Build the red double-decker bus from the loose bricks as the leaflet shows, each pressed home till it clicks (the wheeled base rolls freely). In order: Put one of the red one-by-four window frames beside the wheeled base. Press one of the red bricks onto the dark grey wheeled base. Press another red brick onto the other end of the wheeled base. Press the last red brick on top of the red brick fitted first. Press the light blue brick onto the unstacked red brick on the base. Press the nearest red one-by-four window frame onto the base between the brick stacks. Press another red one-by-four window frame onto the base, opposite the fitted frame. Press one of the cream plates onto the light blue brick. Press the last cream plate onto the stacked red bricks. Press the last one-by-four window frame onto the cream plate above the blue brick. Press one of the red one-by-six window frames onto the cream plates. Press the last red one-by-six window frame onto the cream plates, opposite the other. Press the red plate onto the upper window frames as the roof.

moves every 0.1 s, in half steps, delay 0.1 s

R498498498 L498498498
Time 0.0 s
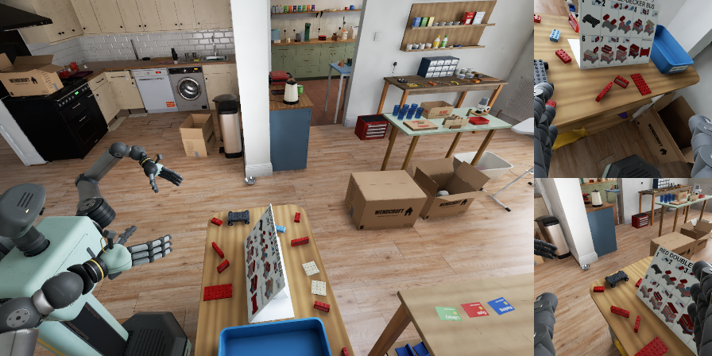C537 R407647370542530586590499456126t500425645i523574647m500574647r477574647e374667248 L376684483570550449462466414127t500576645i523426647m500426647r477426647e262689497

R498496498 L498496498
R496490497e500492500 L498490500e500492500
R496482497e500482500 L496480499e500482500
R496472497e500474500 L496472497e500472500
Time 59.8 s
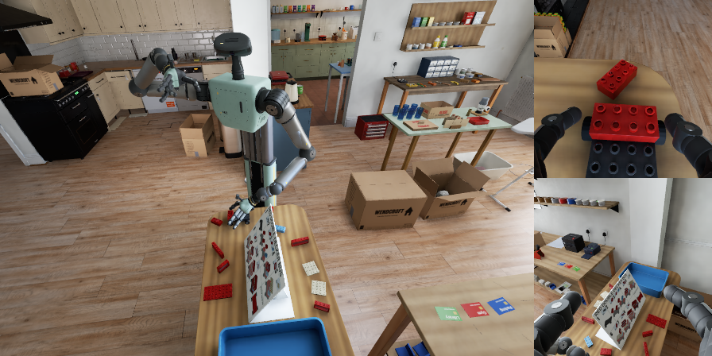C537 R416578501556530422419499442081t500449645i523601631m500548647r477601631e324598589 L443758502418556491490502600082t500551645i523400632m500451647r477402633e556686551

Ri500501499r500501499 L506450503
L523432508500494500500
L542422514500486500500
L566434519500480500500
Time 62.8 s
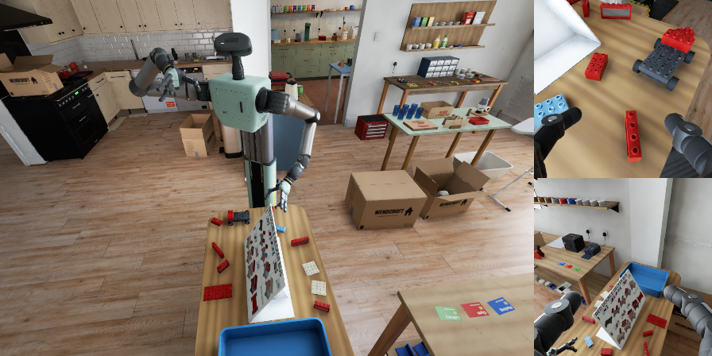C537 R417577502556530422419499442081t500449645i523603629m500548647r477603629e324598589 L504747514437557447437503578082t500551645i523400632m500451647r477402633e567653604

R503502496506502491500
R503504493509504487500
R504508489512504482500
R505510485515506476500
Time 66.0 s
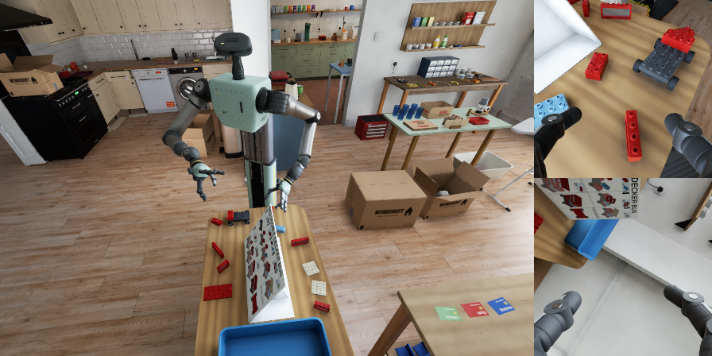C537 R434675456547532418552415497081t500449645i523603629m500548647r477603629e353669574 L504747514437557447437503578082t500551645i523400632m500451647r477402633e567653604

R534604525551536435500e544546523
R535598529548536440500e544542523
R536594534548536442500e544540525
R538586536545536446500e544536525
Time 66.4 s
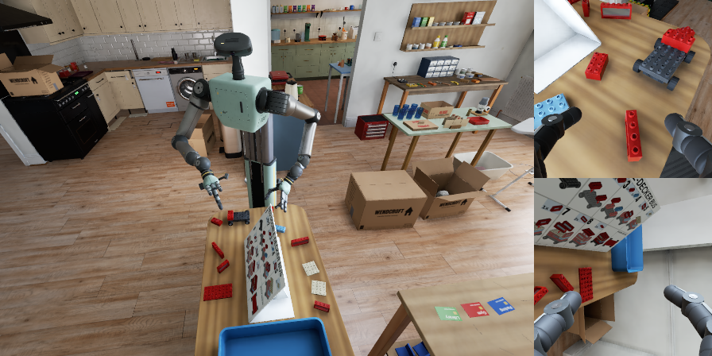C537 R441698461542542420502411454081t500449645i523603629m500548647r477603629e363679579 L504747514437557447437503578082t500551645i523400632m500451647r477402633e567653604

R537584540542536449500e542532524
R537578542540536453500e540528526
R535572541539534457500e538526524
R535564541536532460500e536522523
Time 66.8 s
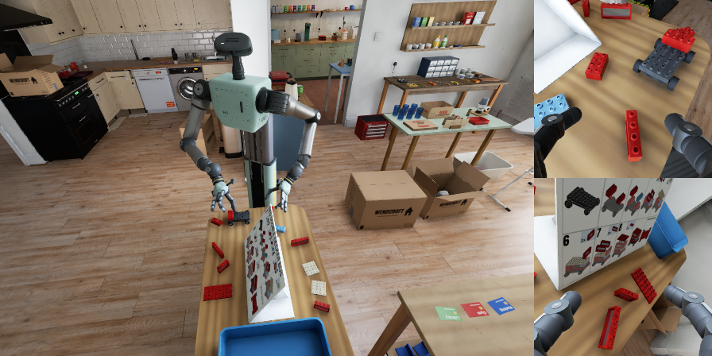C537 R449716470539552424457437435081t500449645i523603629m500548647r477603629e372686585 L504747514437557447437503578082t500551645i523400632m500451647r477402633e567653604

R534560543534530464500e534520523
R531554541531528467500e530518522
R529546538528526471500e529516520
R526540536523524476500e527512517
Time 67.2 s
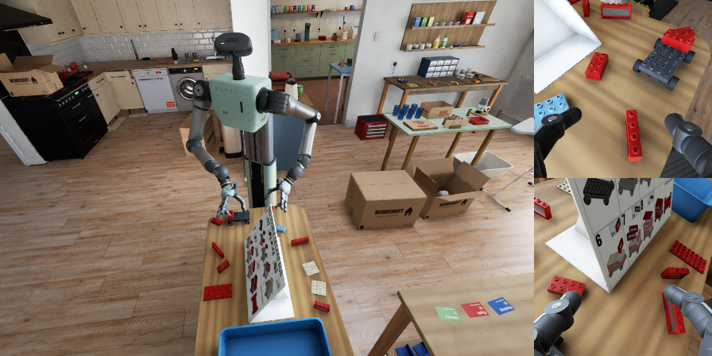C537 R457729478537560429429469436081t500449645i523603629m500548647r477603629e380691590 L504747514437557447437503578082t500551645i523400632m500451647r477402633e567653604

R524536533520522479500e524510515
R521528529518520481500e520508512
R518522524515516485500e517506509
R512518521512512490500e513506509
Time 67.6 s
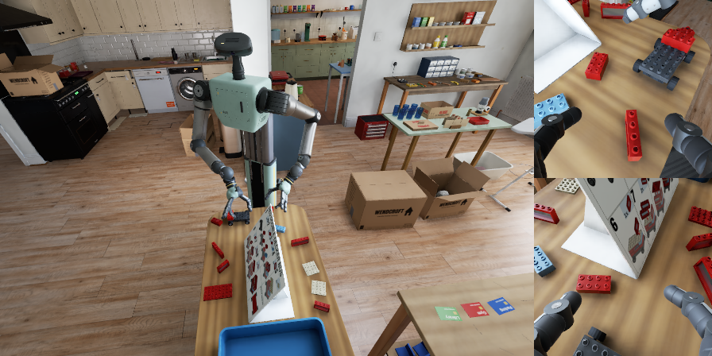C537 R462737485536565433416491446081t500449645i523603629m500548647r477603629e385693594 L504747514437557447437503578082t500551645i523400632m500451647r477402633e567653604

R508514514507508493500e509504506
R504506509505504495500
R501502504503502496500
R500500502
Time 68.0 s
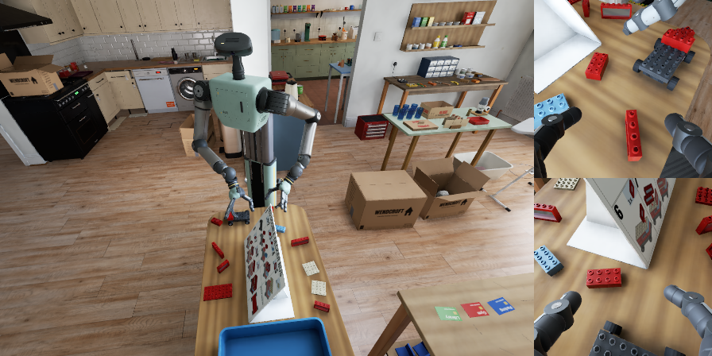C537 R464739487536567435413498450081t500449645i523603629m500548647r477603629e387694595 L504747514437557447437503578082t500551645i523400632m500451647r477402633e567653604

hold
R500498502
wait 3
R498498500
hold
hold
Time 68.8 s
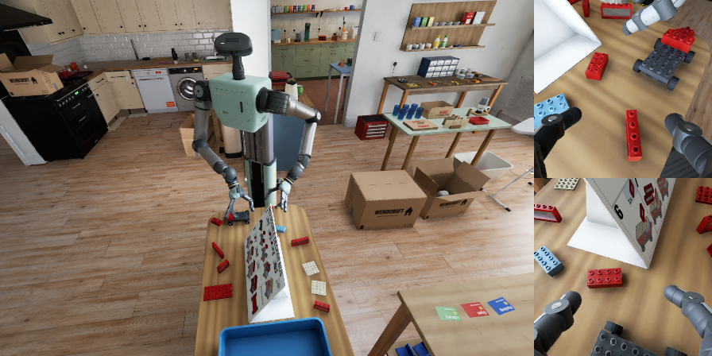C537 R464740487536567435413498450081t500449645i523603629m500548647r477603629e387694595 L504747514437557447437503578082t500551645i523400632m500451647r477402633e567653604

R500500500
R516502493
R534508482
R552520471
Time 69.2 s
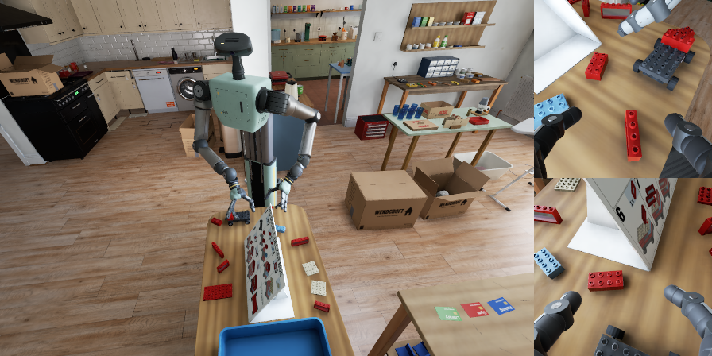C537 R466740486536567435413498450081t500449645i523603629m500548647r477603629e389694594 L504747514437557447437503578082t500551645i523400632m500451647r477402633e567653604

R561534467e554498453
R557548470e553496455
R545558476e552496463
R527554489e537496477
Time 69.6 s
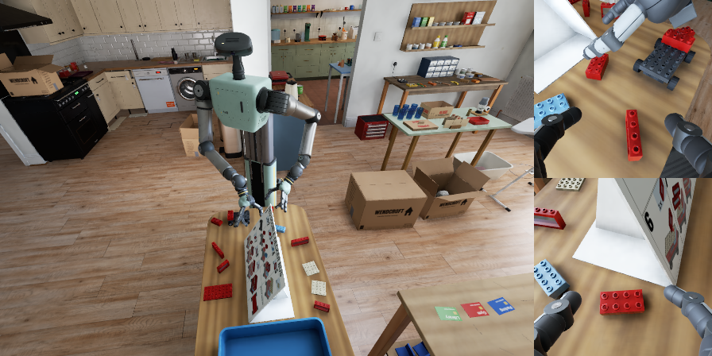C537 R478749478536567435413498450081t500449645i523603629m500548647r477603629e400694585 L504747514437557447437503578082t500551645i523400632m500451647r477402633e567653604

R511542496
R502522500
hold
R500500502
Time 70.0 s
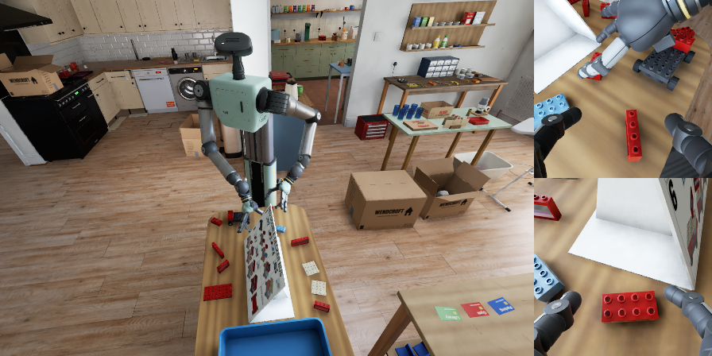C537 R481757477536567435413498450081t500449645i523603629m500548647r477603629e405693582 L504747514437557447437503578082t500551645i523400632m500451647r477402633e567653604

hold
R498500502t500502500m500498500
R492514500t500505500m500495500
R484530499
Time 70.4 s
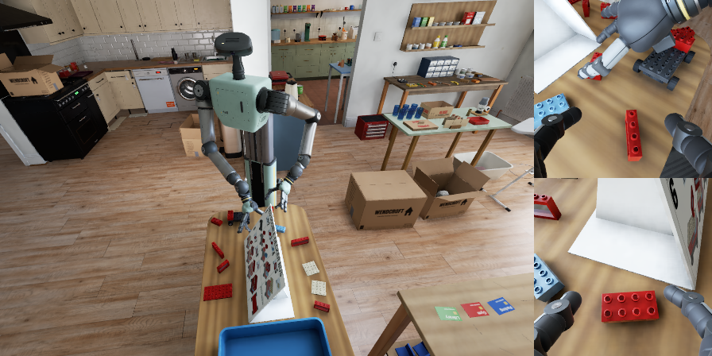C537 R481757477536567435413498450080t500450645i523603629m500548647r477603629e405693582 L504747514437557447437503578082t500551645i523400632m500451647r477402633e567653604

R488532500m500495500
R496526501t500503500m500495500
R500516502m500495500
R500508502500500502500t500502500m500495500
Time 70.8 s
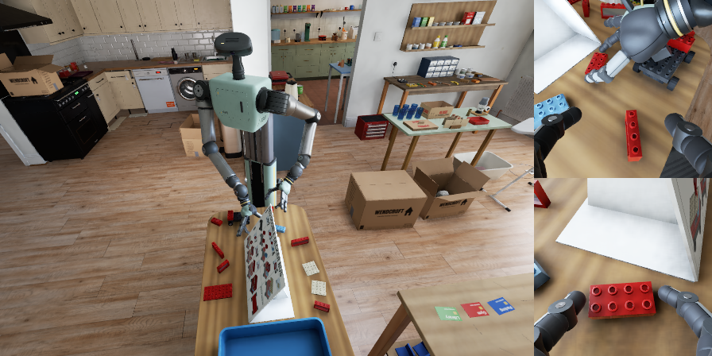C537 R479764477536567435413498450070t500454645i523603629m500542647r477603629e407693582 L504747514437557447437503578082t500551645i523400632m500451647r477402633e567653604

Rt500504500m500495500
Rt500505500m500495500
R498498502t500505500m500495500
Rt500505500m500495500
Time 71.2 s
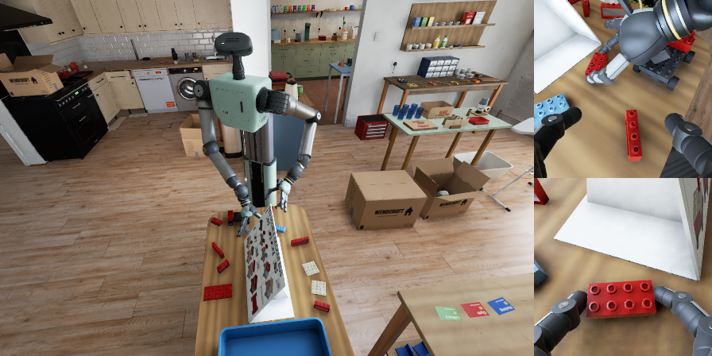C537 R479765477535567435413497450062t500457645i523603629m500537647r477603629e407693581 L504747514437557447437503578082t500551645i523400632m500451647r477402633e567653604

Rt500505500i500499501m500491499r500499501
R500494502t500516498i500495504m500475494r500495504
R498476502500498500500t500527494i500494505m500461486r500494505
R497460504500494500500t500530493i500494505m500459484r500494505e473500501
R492454509500482500500t500531492i500494505m500458483r500494505
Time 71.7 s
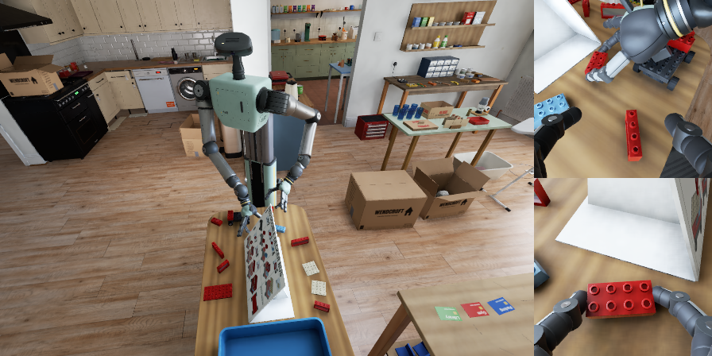C537 R479763477536567435414497450057t500459645i523599632m500534646r477599632e406693582 L504747514437557447437503578082t500551645i523400632m500451647r477402633e567653604

R489458514500470500500i500494505r500494505
R484468519500466498500i500493505r500493505
R481478523500464498500i500493505r500493505
R481486527500464500500i500496503r500496503
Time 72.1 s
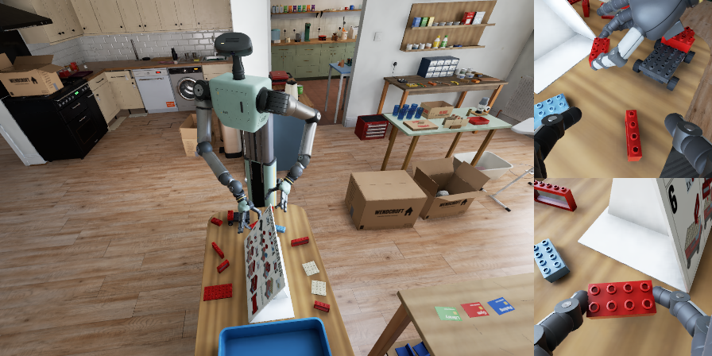C537 R477754480547567443424497435057t500460645i523593637m500534646r477593637e396692581 L504747514437557447437503578082t500551645i523400632m500451647r477402633e567653604

R483488525500464500500i500496502r500496502
R483492525500464500500i500499501r500499501
R481494525500466500500e463478470
R483496525500466500500i500498501r500498501
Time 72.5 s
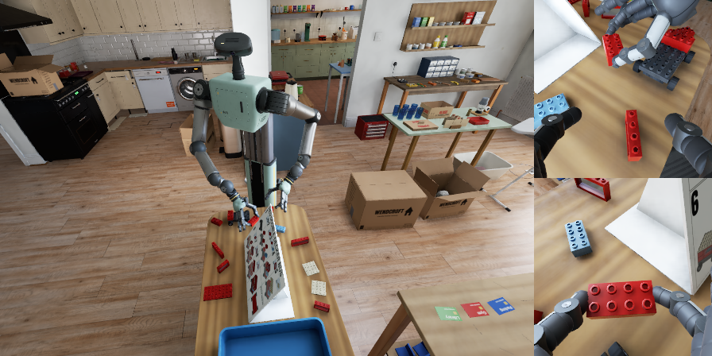C537 R474752485560567457444497417057t500460645i523587641m500534646r477587641e388689578 L504747514437557447437503578082t500551645i523400632m500451647r477402633e567653604

R483496525500464498500i500499500r500499500
R483496525500464498500
R483496527500464500500i500498501r500498501
R484496528500464500500i500496502r500496502
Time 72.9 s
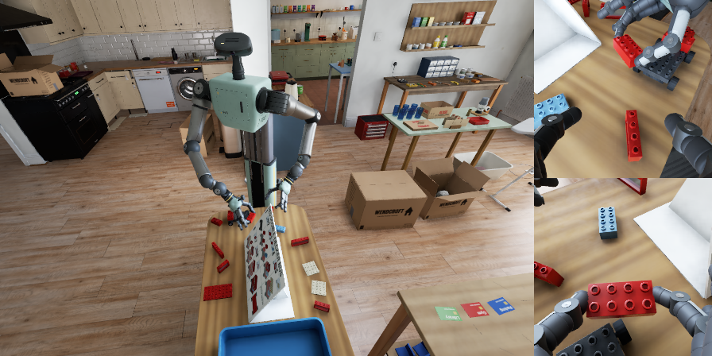C537 R470751491570567474468497405057t500460645i523586641m500534646r477586641e382684571 L504747514437557447437503578082t500551645i523400632m500451647r477402633e567653604

R482496529500464500500
R480496531500464500500
R481498533500466500500i500497501r500497501
R484502530500474500500
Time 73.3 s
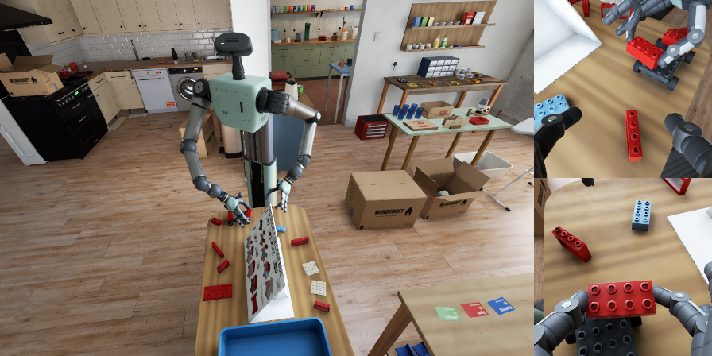C537 R466751497574567494494497400057t500460645i523583643m500534646r477583643e379679563 L504747514437557447437503578082t500551645i523400632m500451647r477402633e567653604

R487506524502480500500i500497501r500497501
R491510515i500497501r500497501
R497510506
hold
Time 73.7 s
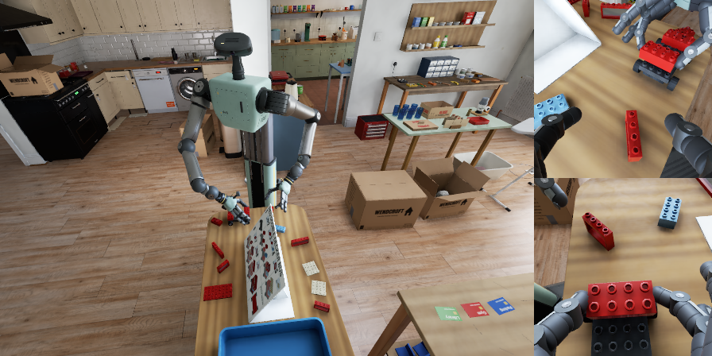C537 R463752502574567505509498400057t500460645i523579644m500534646r477579644e380676559 L504747514437557447437503578082t500551645i523400632m500451647r477402633e567653604

hold
hold
R497504504498500502500
R497508506
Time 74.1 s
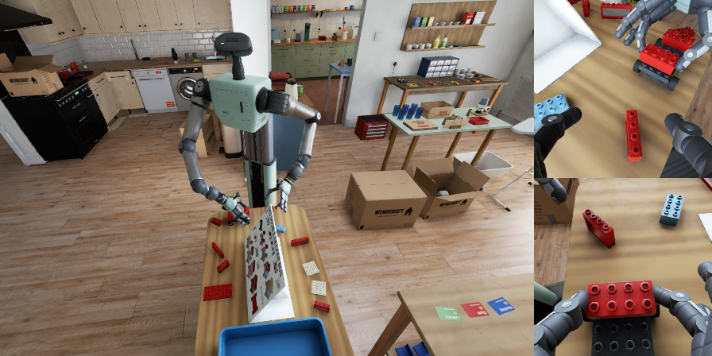C537 R463753502574567505509498400057t500460645i523578645m500534646r477578645e380676559 L504747514437557447437503578082t500551645i523400632m500451647r477402633e567653604

R497508506
R499506504
R500504502
R500504502
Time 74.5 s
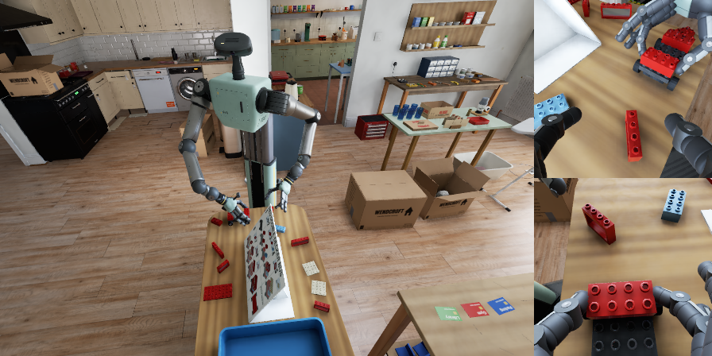C537 R463755503574567505509497400057t500460645i523578645m500534646r477578645e380677560 L504747514437557447437503578082t500551645i523400632m500451647r477402633e567653604

R500504502
R499504504
hold
hold
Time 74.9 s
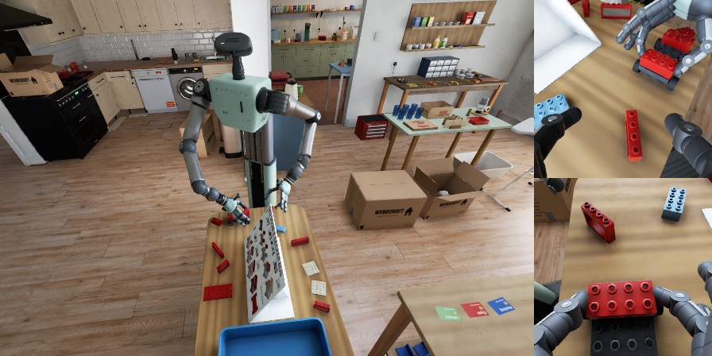C537 R463756503574567504509497400057t500460645i523578645m500534646r477578645e381677559 L504747514437557447437503578082t500551645i523400632m500451647r477402633e567653604

R497508504
R497514506502500500500
R497518506
R495522507
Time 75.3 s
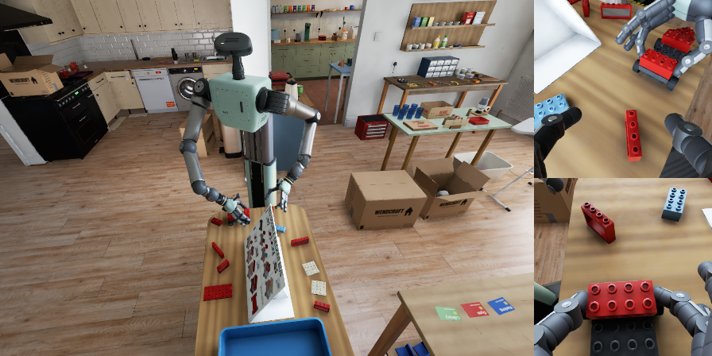C537 R463756503574567505508498400057t500460644i523578645m500534646r477578645e381677559 L504747514437557447437503578082t500551645i523400632m500451647r477402633e567653604

R494526509504500503500
R494526509
R492526509
R492526509502500502500
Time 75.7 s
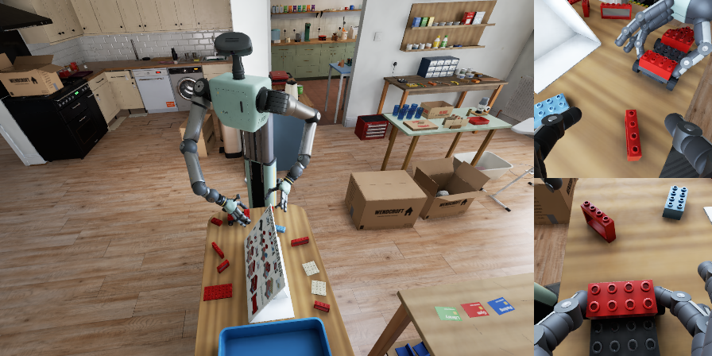C537 R463757503575566506509499400056t500460644i523578645m500535646r477578645e382676558 L504747515437557447437503578082t500551645i523400632m500451647r477402633e567653604

R495520507
R497512506
R497506504499500504500
R497502504
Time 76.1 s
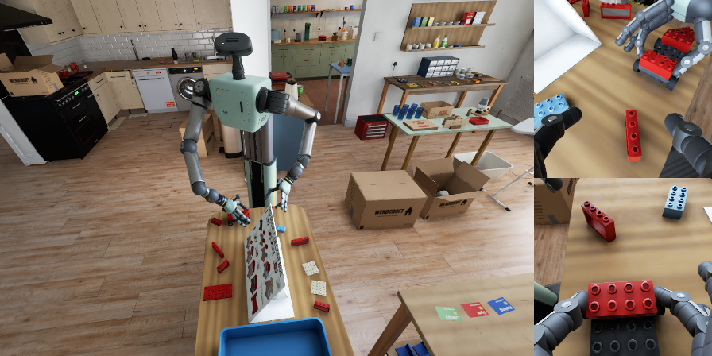C537 R463757503574566506509499400057t500460644i523578645m500534646r477578645e382676558 L504747514437557447437503578082t500551645i523400632m500451647r477402633e567653604

R499500504
hold
hold
hold
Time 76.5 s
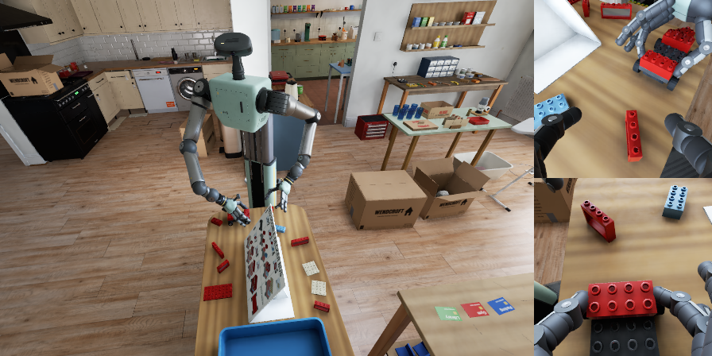C537 R463757503574567505509499400057t500460644i523578645m500534646r477578645e382677559 L504747514437557447437503578082t500551645i523400632m500451647r477402633e567653604

hold
Rt500515498m500477495 L505500485500494500500
R497500504t500499500m500499500 L511502463500486500500
Rm500501500 L516504450500476500500
L519506443498470500500
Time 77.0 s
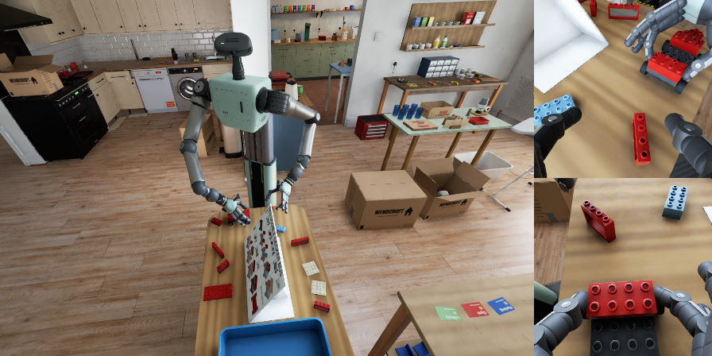C537 R463757503574567505509498400058t500459645i523578645m500535646r477578645e382677559 L505747510440557444433502575082t500551645i523400632m500451647r477402633e566655604

R500498502t500499500 L519508445498468500500
R500494502m500499500 L518510449500468500500
R500490502t500495500i500502499m500504500r500502499 L516512448500466498500
R498484502t500491500i500512494m500511500r500512494 L516516448500466498500
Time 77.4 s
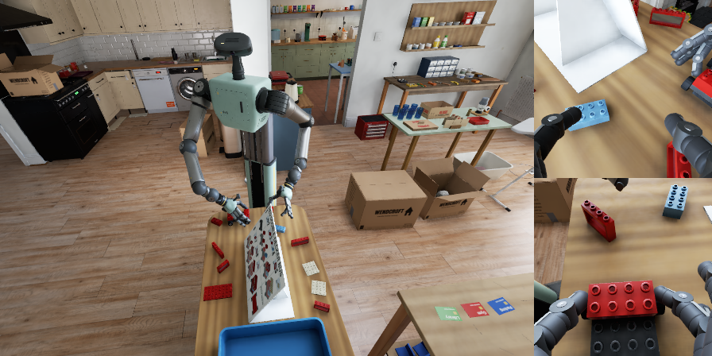C537 R463757503574567506509499400062t500458645i523578645m500537646r477578645e381677559 L510749498454557432418503557082t500551645i523400632m500451647r477402633e558662605

R496468501t500490500i500514492m500512500r500514492 L516524448500468500500
R485452501498502498500t500494500i500517490m500507500r500517490 L518532449500470500500
R451456499499514496500t500499500i500515490r500515490e442496536 L513536464500478498500
R416470494499526494500t500502500i500511492r500511492 L508534481498486498500
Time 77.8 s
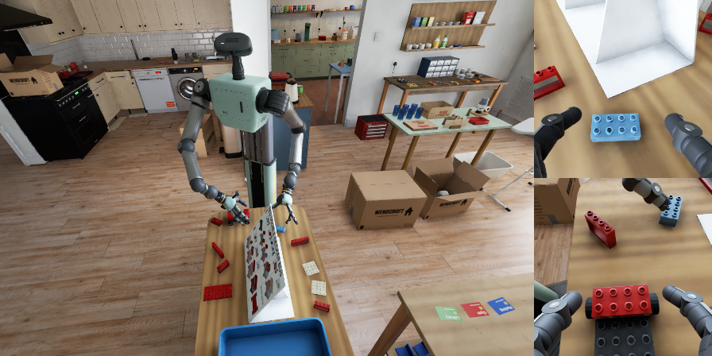C537 R462750502574567505508498400080t500449645i523591638m500547647r477591638e378676561 L514755486472558423407503536082t500551645i523400632m500451647r477402633e546672603

R398484492497534493500i500506495r500506495 L501522494
R400496493498536491500i500503497r500503497 L498506500500498500500
R403506494498536491500
R408514490495536493500 L502498502
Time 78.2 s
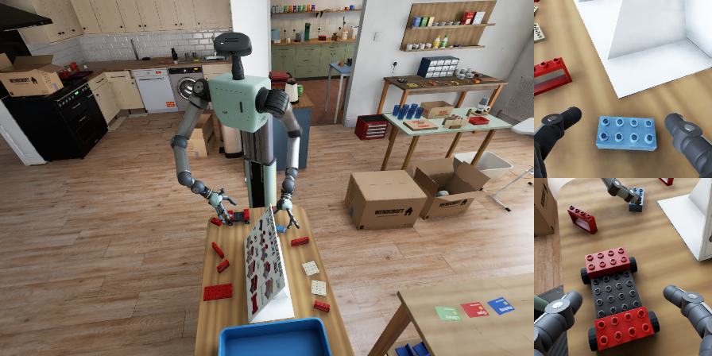C537 R442746500576563486485497401079t500450645i523601630m500548647r477601630e363677576 L514760483477557421405504530082t500551645i523400632m500451647r477402633e542676601

R408528490495538493500
R414542491495536493500
R440548496497526495500
R469546500498514498500
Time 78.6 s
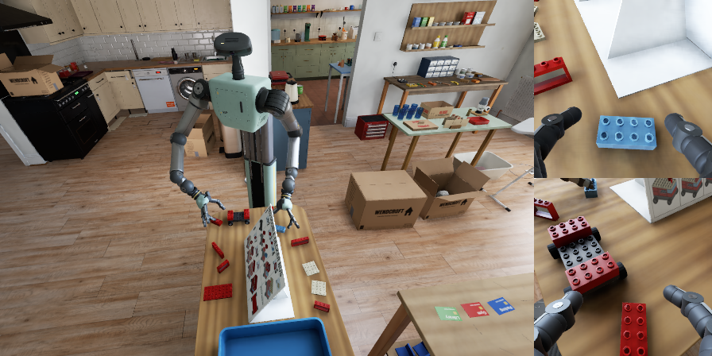C537 R422752497573559464459496409079t500451645i523602629m500548647r477602629e358679590 L515760483477558422405504530082t500551645i523400632m500451647r477402633e542676601

R492530500498506500500
L502500500
hold
hold
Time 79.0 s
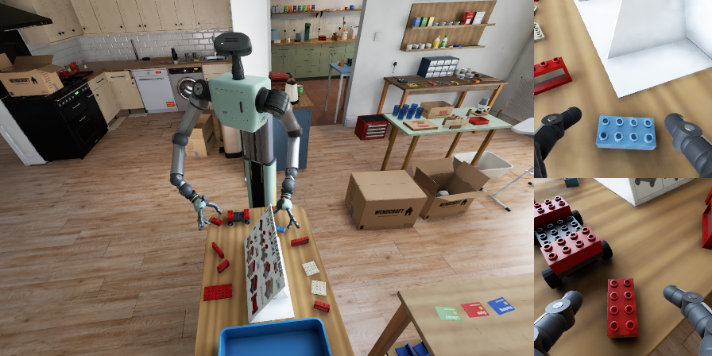C537 R418758497571557459453495412079t500451645i523602629m500548647r477602629e360681592 L514760483477558422405504530082t500551645i523400632m500451647r477402633e542676601

hold
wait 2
R504500501
hold
hold
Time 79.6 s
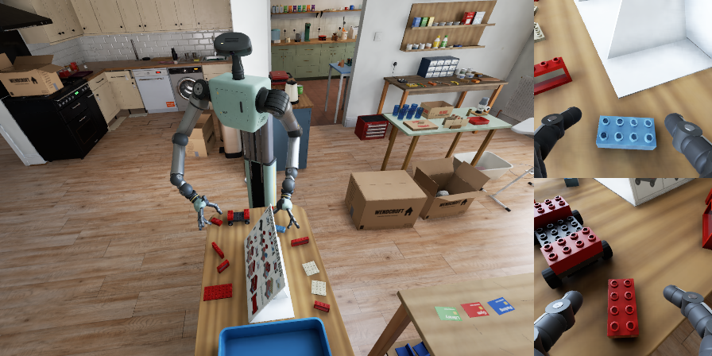C537 R418758497571557459453495412079t500451645i523602629m500548647r477602629e360681592 L514760483477558422405504530082t500551645i523400632m500451647r477402633e542676601

hold
R500512502t500503500m500496500
R500526502t500506500m500493500
R502526502t500509500m500490500
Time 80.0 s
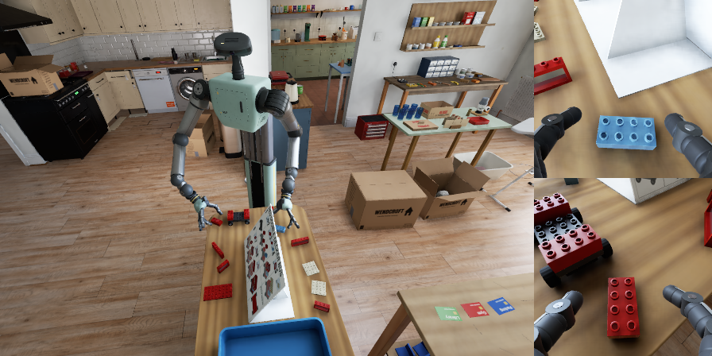C537 R418760497571558459453495412077t500452645i523602629m500546647r477602629e360681591 L515760483477558422405504530082t500551645i523400632m500451647r477402633e542676601

R502518500t500510500m500495500
Rm500495500
R500502502502502500500t500504500m500496500
Rt500502500m500494500
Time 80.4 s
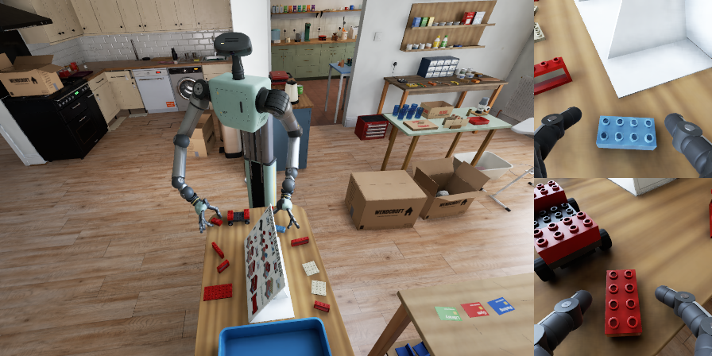C537 R418764497571557459452495412060t500461645i523602629m500539647r477602629e362682589 L515760483477558422405504530082t500551645i523400632m500451647r477402633e542676601

R502498502500500500500t500511499i500496504m500482497r500496504
Rt500503500i500501500m500498500r500501500
R500500502t500505500m500498500
R500502502498498498500t500504500m500500501
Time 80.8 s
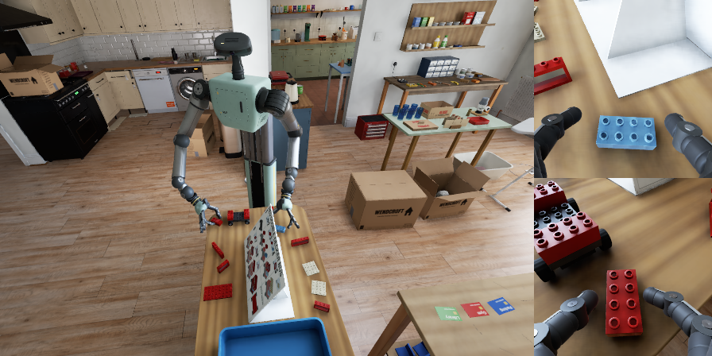C537 R418764497570558459452496412045t500466645i523602630m500529646r477602630e362682590 L515760483477558422405504530082t500551645i523400632m500451647r477402633e542676601

Ri500501499m500496500r500501499
R502498500500500500500t500505500m500496500
Rt500505500m500496500
Rm500496500
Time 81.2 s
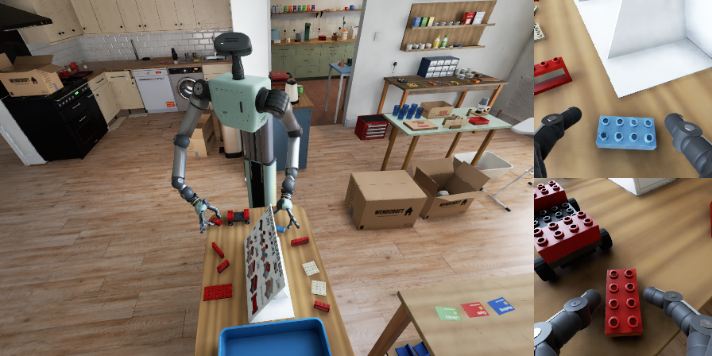C537 R418764497571557459453496412039t500470645i523601631m500527646r477601631e362682589 L514760483477558422405504530082t500551645i523400632m500451647r477402633e542676601

R500500502t500504500m500496500
Rt500504500m500496500
Rt500504500m500496500
Rt500504500m500496500
Rt500502500m500497500
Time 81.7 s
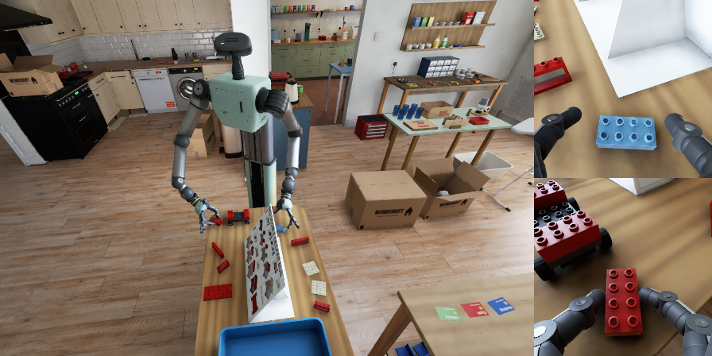C537 R418764497571557459453496412030t500475645i523601631m500523646r477601631e363682589 L515760483477558422405504530082t500551645i523400632m500451647r477402633e542676601

R500494502t500511497i500499500m500482494r500499500
R500476502500502500500t500521492i500496503m500468485r500496503
R502458502500506500500t500526488i500494505m500462479r500494505
R506452503500518500500t500526488i500494504m500464480r500494504e484500552
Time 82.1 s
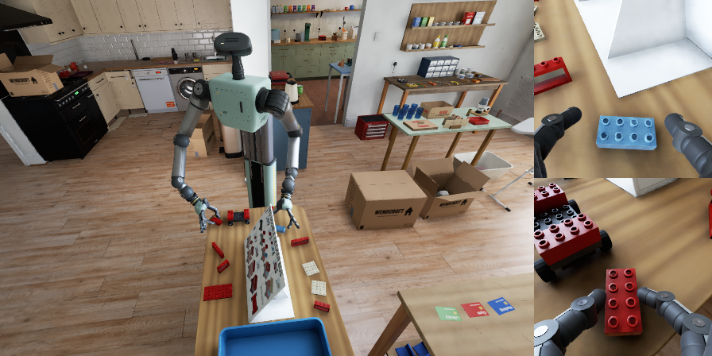C537 R418762497571557459452496412026t500476645i523598633m500520646r477598633e362682590 L515760483477558422405504530082t500551645i523400632m500451647r477402633e542676601

R509456506500528500500t500527488i500496503m500462480r500496503
R513460509498534500500i500497502m500462479r500497502
R517466509498534500500i500499501r500499501
R521472508500534500500
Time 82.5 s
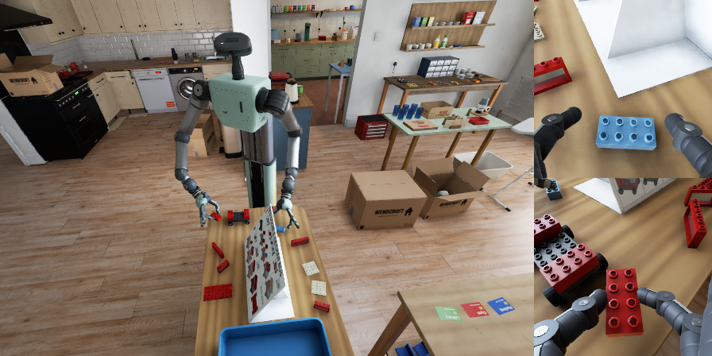C537 R420753497562557446437496422025t500477644i523589640m500520646r477589640e360683604 L514760483477558422405504530082t500551645i523400632m500451647r477402633e542676601

R525478507500534500500
R529484508500536500500
R531488510500536500500
R532490512498534502500
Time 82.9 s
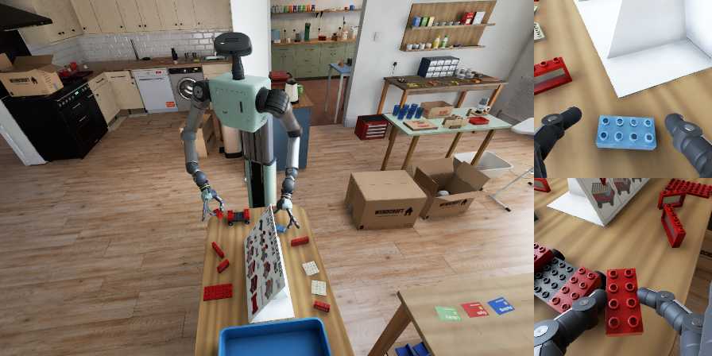C537 R425748498546557432419496441025t500478644i523589640m500520646r477589640e367687616 L515760483477558422405504530082t500551645i523400632m500451647r477402633e542676601

R535492511498534502500
R535494511500534500500
R537494511500534500500e572520526
R539496512500534500500
